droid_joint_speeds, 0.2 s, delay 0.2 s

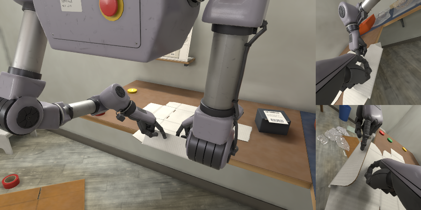R joints -6 -2 93 -153 82 97, 341 -75 839, -3 -13 -99, 18 97 -14, 0, tips 33 78 94, 27 113 120, 5 41 64, -11 37 59, -27 36 54. L joints -34 0 112 -142 55 116, 243 75 866, 5 -6 -100, -66 75 -8, 0, tips 32 -78 94, 27 -113 120, 5 -40 64, -11 -38 58, -27 -36 54. Torso joints 587. Base. Camera -383 -289 1350, 81 42 -42, 46 -89 2

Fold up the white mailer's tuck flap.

[0.00, 0.00, 0.00, 0.00, 0.00, 0.00, 1.00, 0.000, 0.000, 0.000, 0.000, 0.000, 0.000, 0.000, 0.000, 0.000, 0.000, 0.000, 0.000, 0.000, 0.000, 0.000, 0.01, -0.04, 0.01, -0.10, 0.01, 0.02, 1.00, 0.000, 0.000, 0.000, -0.002, 0.008, 0.001, 0.000, 0.000, 0.000, 0.000, 0.000, 0.000, 0.000, 0.000, 0.000, 0.000, 0.000, 0.000, 0.00]
